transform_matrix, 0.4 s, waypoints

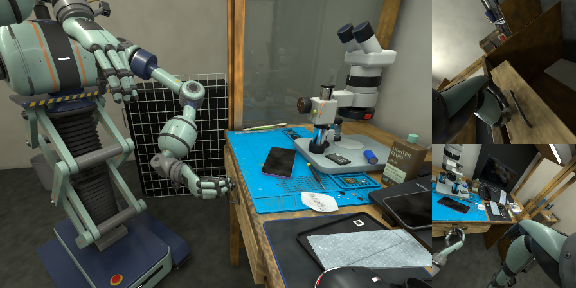R 531 -57 346, 0 0 -100, 100 0 0, 96, tips 15 -12 123, 21 106 124, 4 106 125, -13 107 122. L 655 148 59, 71 70 0, -70 71 2, 10, tips 15 -34 124, 21 -58 125, 4 -60 125, -12 -58 122. Camera 973 -270 428, -59 69 -41, 77 64 -3
right matrix: 0.000 1.000 0.000 0.531 1.000 0.000 -0.001 -0.057 -0.001 0.000 -1.000 0.346; gripper: 0.096; thumb: 0.015 -0.012 0.123; index: 0.021 0.106 0.124; middle: 0.004 0.106 0.125; ring: -0.013 0.107 0.122
left matrix: -0.019 -0.700 0.714 0.655 0.014 0.714 0.700 0.148 -1.000 0.024 -0.004 0.059; gripper: 0.010; thumb: 0.015 -0.034 0.124; index: 0.021 -0.058 0.125; middle: 0.004 -0.060 0.125; ring: -0.012 -0.058 0.122

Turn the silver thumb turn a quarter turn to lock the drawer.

left matrix: -0.281 -0.642 0.713 0.656 0.278 0.657 0.701 0.147 -0.919 0.395 -0.006 0.059; gripper: 0.000; thumb: 0.015 -0.040 0.124; index: 0.021 -0.052 0.125; middle: 0.004 -0.051 0.125; ring: -0.012 -0.051 0.122
